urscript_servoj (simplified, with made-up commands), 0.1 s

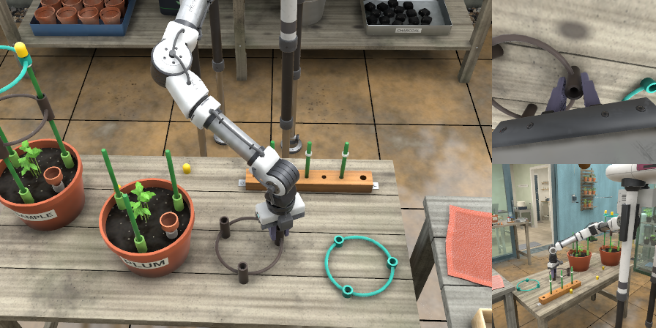R joints 14 74 -111 75 79 -66 35, 746 232 44, 0 0 -100, -52 86 0, 24. Torso joints 668. Base. Camera 1510 331 1218, -63 -15 -76, -20 98 -3
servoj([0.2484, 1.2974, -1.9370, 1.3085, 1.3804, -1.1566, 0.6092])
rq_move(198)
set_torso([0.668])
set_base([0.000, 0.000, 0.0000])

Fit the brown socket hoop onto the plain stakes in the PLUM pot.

servoj([0.2519, 1.3039, -1.9333, 1.3185, 1.3817, -1.1635, 0.6132])
rq_move(223)
